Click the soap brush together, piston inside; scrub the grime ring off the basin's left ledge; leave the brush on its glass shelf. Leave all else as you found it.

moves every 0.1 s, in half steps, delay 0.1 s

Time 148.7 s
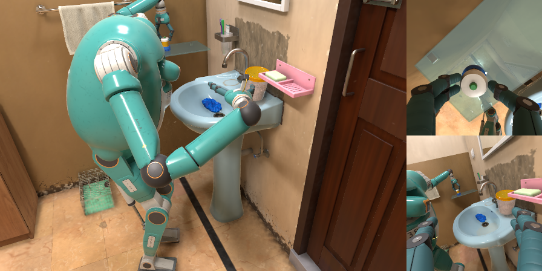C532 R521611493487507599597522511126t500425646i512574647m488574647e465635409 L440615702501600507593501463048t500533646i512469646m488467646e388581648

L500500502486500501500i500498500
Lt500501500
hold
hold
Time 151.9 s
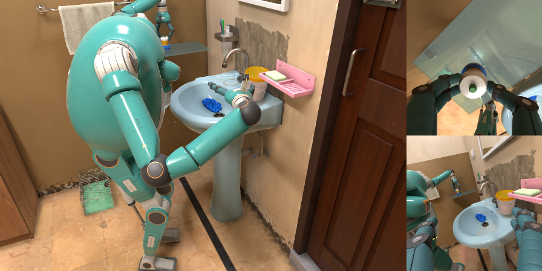C532 R521611493487507599597522511126t500425646i512574647m488574647e465635409 L440615702499600500593500464040t500528644i512471646m488471646e391579650

L500508500t500491498i500507499m500507499
Lt500501500i500499500m500499500
Lt500502500i500498500m500498500
Lt500503500i500497500m500497500
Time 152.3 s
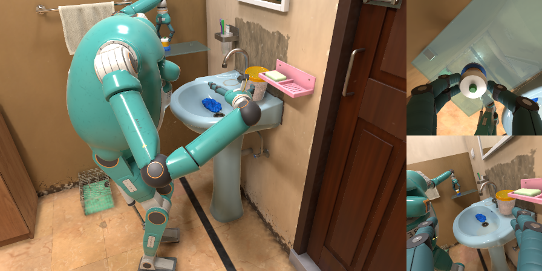C532 R521611493487507599597522511126t500425646i512574647m488574647e465635409 L440616702499600501593501464044t500530644i512469646m488469647e391580650

hold
Li500498500
Lt500501500m500499500
L500502500502502500500t500504501i500497500m500497500
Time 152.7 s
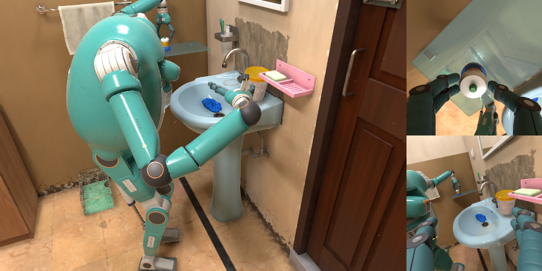C532 R521611493487507599597522511126t500425646i512574647m488574647e465635409 L440616702499600501593501464048t500532644i512467646m488467647e391580650

L498504499511508493500t500505501e476506485
L497508497521514487500m500497500
L495508495527516483500
L497508497529516483500i500499500
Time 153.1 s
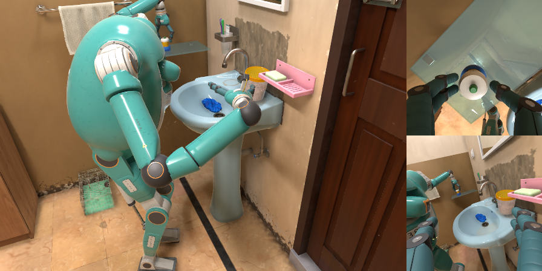C532 R521611493487507599597522511126t500425646i512574647m488574647e465635409 L440617702507599514590499456055t500537645i512464646m488464646e383584645

L497510497529516483500t500501500
L497512497527516483500
L497510497526518481500
L497510497526518481500
